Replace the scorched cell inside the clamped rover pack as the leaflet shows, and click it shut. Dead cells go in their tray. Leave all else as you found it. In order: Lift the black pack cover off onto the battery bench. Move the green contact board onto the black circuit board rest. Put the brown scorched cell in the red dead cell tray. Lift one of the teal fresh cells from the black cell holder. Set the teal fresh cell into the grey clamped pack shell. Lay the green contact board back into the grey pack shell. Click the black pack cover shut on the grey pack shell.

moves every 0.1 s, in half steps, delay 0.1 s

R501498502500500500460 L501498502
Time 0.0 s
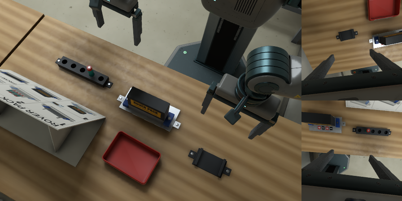C565 R478668388500600500414500551128e430613456 L555666312500600500414500551128e639612303

R505500496500504500460
R507502490500510500460
R513506478500520500469
R519510466500532500500
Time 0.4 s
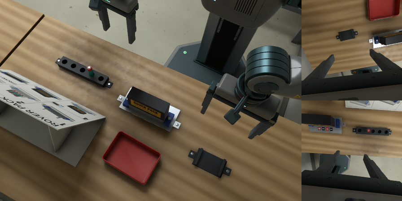C565 R479668387500600500416500554072e430613455 L555666312500600500414500551128e639612303

R525514457500542500500
R530516450500546500500
R531518447498550501500
R530518446498550501500e519486441
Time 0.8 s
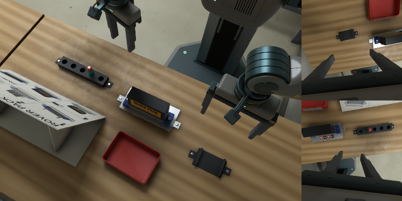C565 R482671380500600501430500571064e431612448 L555666312500600500414500551128e639612303

R530518446498550501500e520486440
R530516446500550500500e523486441
R530518446500552500500
R530518446498552501500
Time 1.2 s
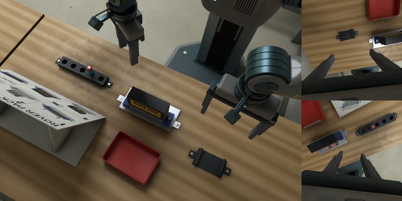C565 R487674371500600501452499588064e434609439 L555666312500600500414500551128e639612303

R531518445498550501500
R530518446497550500500
R531518445497550500500
R530518446497552500500
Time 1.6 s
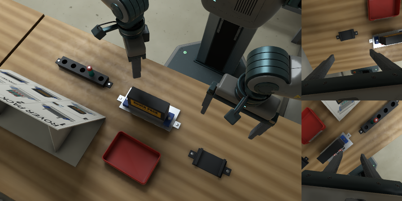C565 R491677362500600500479499598064e438608429 L555666312500600500414500551128e639612303

R530518446500550500500e530494443
R530518446500550500500e533492443
R530518446500550500500
R531518447498550501500
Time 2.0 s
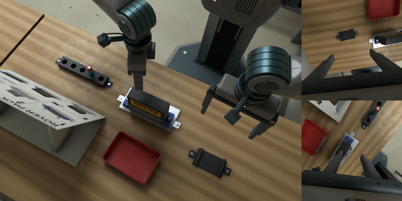C565 R496680353500600501507499600064e443607420 L555666312500600500414500551128e639612303

R529518449498550501500
R528516450498548501500
R522514456497542500500
R519510466497532500500
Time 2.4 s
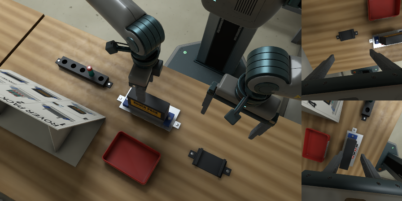C565 R500683344500600501534499594064e448606411 L555666312500600500414500551128e639612303

R513506478497522500500
hold
hold
hold
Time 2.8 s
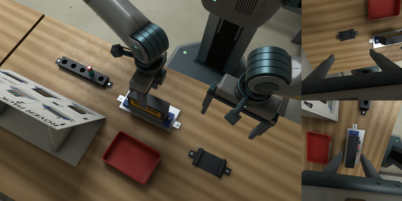C565 R502684340500600500546500589064e451607407 L555666312500600500414500551128e639612303

R501498502500500500500
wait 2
R501508502
R500520503
R500546503
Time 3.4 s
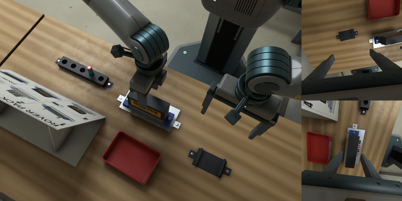C565 R502685340500600500546500589064e451607407 L555666312500600500414500551128e639612303

R500570503500498500500
R500578503e495538486
R500568503e498534487
R501544502
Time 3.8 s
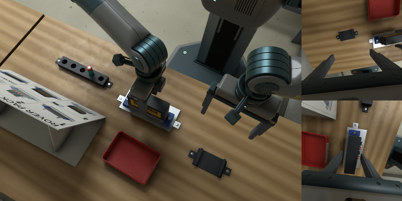C565 R502696340500600500545500589064e450612406 L555666312500600500414500551128e639612303

hold
R501508502
R501502502500500500460
R500500503500500500460
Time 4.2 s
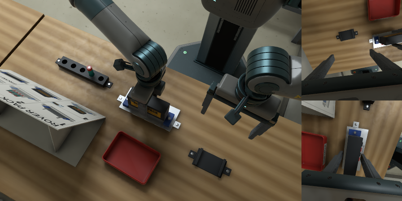C565 R502700340500600500545500589064e450614405 L555666312500600500414500551128e639612303

R500498503500500500460
R500498503500500500460
hold
R500492503
R500482503
R501462502
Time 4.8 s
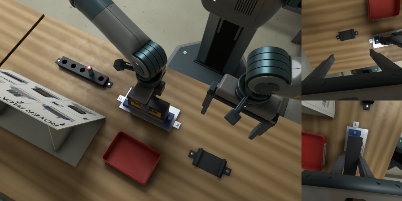C565 R502700340500600500545500589040e450614405 L555666312500600500414500551128e639612303

R501438502 L502498503500500500460
R501416502 L496500505500504500460
R500392503 L489504508500510500460
R496392511 L473508515500522500460
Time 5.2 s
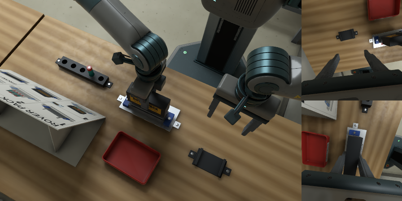C565 R502690340500600500545500589040e450611406 L555666312500600500415500552088e639612303

R488410524e497454532 L459514523500532500460
R474448549 L449518528500540500500
R460486577 L442520533498546501500
R448516601 L439522535498548501500
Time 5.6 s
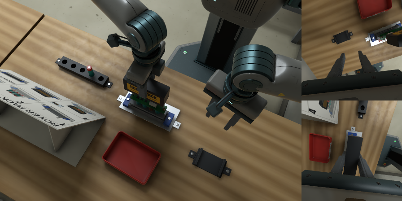C565 R500677345500600500545500589040e450603411 L549669315500600500425500566048e633613303

R442532613 L437522536498550501500
R439538620e435528608 L436522535500550500500
R439540622e438530615 L436522535500552500500
R439542622 L438522534500552500500
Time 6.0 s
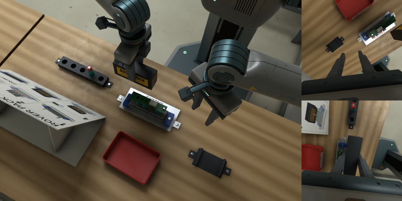C565 R490682362500600500545500589040e440606427 L539673321500600500446500584048e622616303

R439544622 L439522535500550500500
R445558610 L439522535501550502500
R453576594 L439522535501550502500e434516512
R467592567 L438522534500550503500
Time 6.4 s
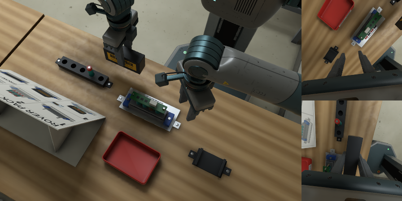C565 R481691381500600500545500589040e431612446 L529676326501600500472500596048e611619304

R482596540e481554529 L439524532498550501500
R493584520e489542506 L439524532498550501500
R499560508498500501524 L439522532500550500500
R502536503 L439522532501552502500
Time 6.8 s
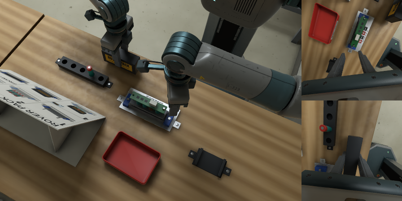C565 R477705388500600501545499589040e428621454 L518680332501600500500500600048e601621307

L439522532500552503500
R503508500500500500500 L441522534500550503500
R503502500 L444520532498546501500
L451518528498540501500
